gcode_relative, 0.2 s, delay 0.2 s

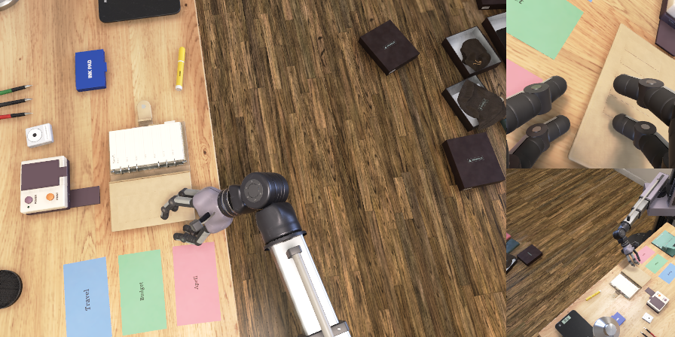R 319 759 45, -55 55 -63, 34 84 43, 36, tips 18 -26 147, 18 26 147, -18 26 147, -18 -26 146. Camera 272 518 973, 25 18 -95, 59 -81 0

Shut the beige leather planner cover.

G91 G1 X5.2 Y5.0 Z-0.8 A-0.3 B-0.1 C0.0 S36.1
